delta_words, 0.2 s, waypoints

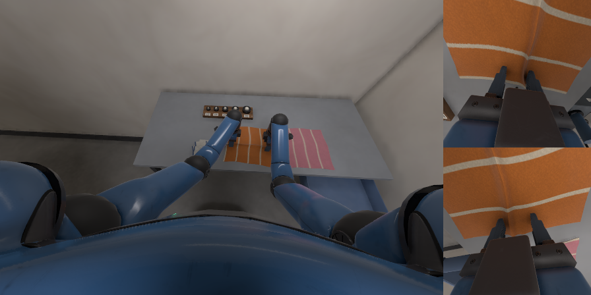R 276 773 460, 0 100 0, 12 0 99, 56. L 61 773 486, 0 100 0, -12 0 -99, 44. Base. Camera 1586, 0 87 50, 100 0 0

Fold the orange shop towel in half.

R down 3 tipaway 0 close 10 L left 1 down 3 tipnear 1 close 10
